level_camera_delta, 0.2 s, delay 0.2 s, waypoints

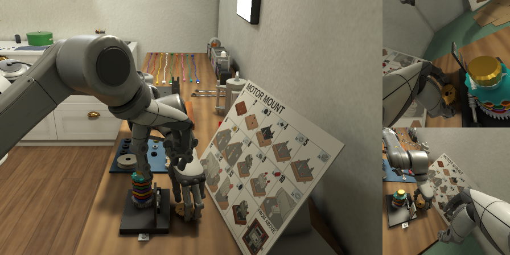R -44 313 542, 2 100 2, 77 -3 64, 50, tips 13 17 133, 25 84 135, 7 84 135, -11 44 71. L -10 514 703, 1 100 -2, -45 2 89, 63, tips 12 -11 134, 26 -90 135, 7 -91 136, -11 -43 71. Base. Camera 536, 1 40 92, 100 -2 0

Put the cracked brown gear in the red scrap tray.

R500500500499500500499t500499500i501500500m500500500r500500500 L501504500500500500497t500499500i500502500m500501500r500500499 B500500500
